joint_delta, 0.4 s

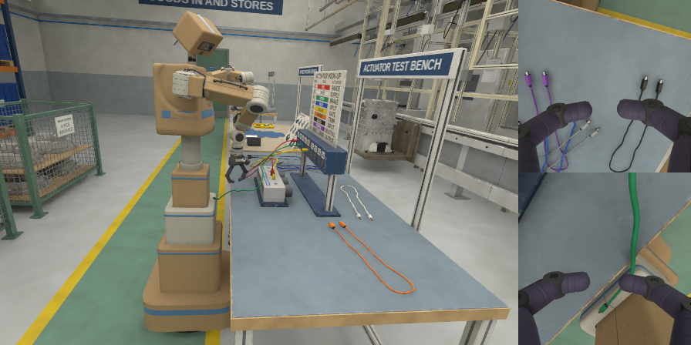R joints 85 4 -128 113 -56 -19 -23, 240 -128 46, 0 0 -100, -78 -62 0, 25, tips 0 -21 130, 0 20 131. L joints 113 61 -110 127 -83 9 82, 303 361 239, 0 -1 -100, -29 96 -1, 22, tips 0 19 130, 0 -19 131. Torso joints 594. Base. Camera 210 -1471 550, 10 94 -32, 99 -9 5

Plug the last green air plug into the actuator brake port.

R458538501516488450439500t500500500i500500500 L500499500501500500501500t500500500i500499500 B500500500
